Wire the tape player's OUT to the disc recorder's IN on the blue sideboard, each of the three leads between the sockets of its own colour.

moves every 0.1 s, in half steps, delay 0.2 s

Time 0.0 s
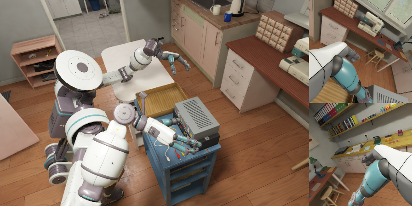C545 R521663367577554534542497409119t521486652i530630654m506630655e414692289 L532703525546554430427478435119t521513652i530370654m506370654e420753588

hold
R500498500 L500498500
R498490500e490484500 L500490500e504498491
R498480498e484468499 L498480498e506492487
R498472498e482458499 L498470498e503482485
R498464498e486454499 L498462500e501474486
R500456500e491450497 L500454500e503466485
R500450500e496448499 L500450500e505460485
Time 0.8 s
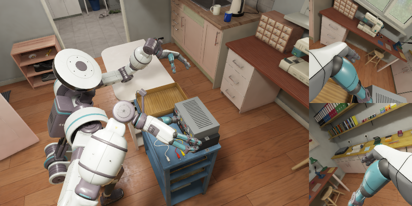C545 R520659367577554534542497409119t521486652i530630654m506630655e412686288 L531700525546554429427478436119t521513652i530370654m506370654e421751586

R500448500e500448498 L500448500e506458487
R500452500e498452498 L500452500e502460489
R500458500e498458498 L500456500e500462490
R500460500502500498500e498458498 L500458500e501464492
R500456500e500458498 L502456500502500498500e501462492
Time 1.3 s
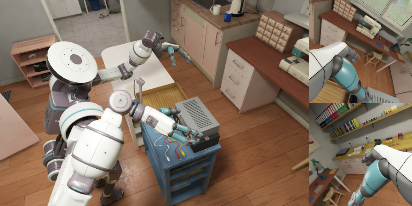C545 R520645367577554534542497409119t521486652i530630654m506630655e411670288 L531685525546554429427478436119t521513652i530370654m506370654e423739582

R500458500e500458498 L502460500e499462492
R500456500e502458498 L500458500500500500500e499460492
R498454500e502456498 L498454500e501458492
R498456498e502456498 L498454500e499458492
R500456498e502456498 L500454498e499456492
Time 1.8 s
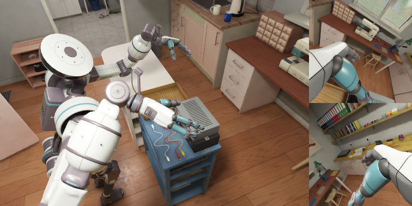C545 R520634367578553535542497409119t521486652i530630654m506630655e412659288 L531674525546554430427479436119t521513652i530370654m506370654e423728580

R500454500e504454497 L500452498e499454492
R500454500e502454498 L500454500e497456492
R500456500e504456497 L500454500e497456492
R498456500e504458497 L500456500e495456493
R498456500e503458495 L500452500502500498500e495454493
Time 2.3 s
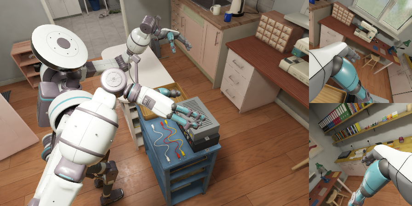C545 R520623366578553535542497409119t521486652i530630654m506630655e412649287 L531662524546554430427479436119t521513652i530370654m506370654e423719578

R498458498e501458496 L498458500e492456491
R498454498e505456495 L498452500e494452491
R498452500e505456495 L498454500e492452489
R500456500500500498500e505458495 L500454500e490450490
R500456498e505458495 L500458500e488452488
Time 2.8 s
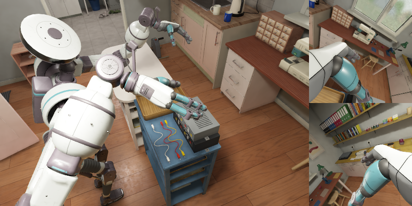C545 R519610366578553535542497409119t521486652i530630654m506630655e414636286 L531649524546554430426480436119t521513652i530370654m506370654e421704576

R500456498e507458495 L500456498e487450486
R500458500e511458494 L500458498e485452484
R500458500e515460495 L500458500e485450482
R500460502e517464495 L500462500e482452481
R502468502500500502500e517466495 L500470500e478458480
